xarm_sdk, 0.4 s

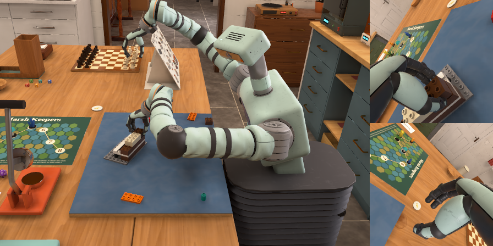R 592 -268 310, 0 0 -100, 99 -17 0, 39, tips 13 13 105, 21 65 105, 5 65 105. L 562 -37 85, 1 -1 -100, -92 40 -1, 26, tips 13 -19 104, 21 -58 105, 6 -58 105. Base. Camera 442 1098 775, -4 -87 -50, -100 3 3
right.set_servo_cartesian([591.8, -268.3, 309.6, -179.8, 0.2, 80.1])
right.set_gripper_position(414)
right.move_thumb(13.0, 13.2, 104.6)
right.move_index(20.6, 65.1, 105.1)
right.move_middle(5.1, 65.1, 105.5)
left.set_servo_cartesian([561.5, -36.5, 85.5, -179.5, -0.2, -113.3])
left.set_gripper_position(275)
left.move_thumb(12.9, -19.1, 104.1)
left.move_index(20.7, -57.6, 105.1)
left.move_middle(5.6, -57.9, 104.9)
base.move(0.0, 0.0, 0.0)

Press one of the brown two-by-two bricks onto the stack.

right.set_servo_cartesian([592.6, -268.4, 309.2, -179.7, 0.2, 80.1])
right.set_gripper_position(412)
right.move_thumb(12.9, 12.5, 104.6)
right.move_index(20.5, 65.5, 105.1)
left.set_servo_cartesian([561.5, -36.2, 77.4, -179.7, -0.2, -113.3])
left.set_gripper_position(119)
left.move_thumb(14.8, -39.0, 98.3)
left.move_index(19.2, -47.0, 102.3)
left.move_middle(5.0, -48.3, 101.7)
